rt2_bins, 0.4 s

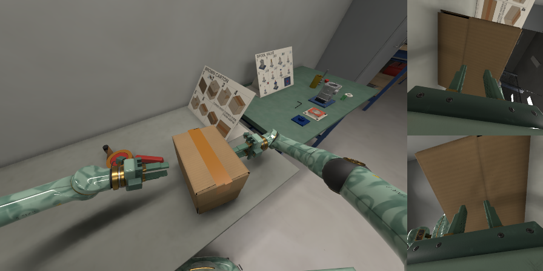R 482 -143 116, -36 93 0, -1 -1 -100, 36. L 410 121 143, 33 -89 -31, 11 -29 95, 37. Base. Head -3 46. Camera 156 -4 570, 70 -4 -72, -5 -100 0

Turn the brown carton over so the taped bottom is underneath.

0 128 128 128 128 128 128 171 119 101 110 71 106 133 170 128 128 128 128 128
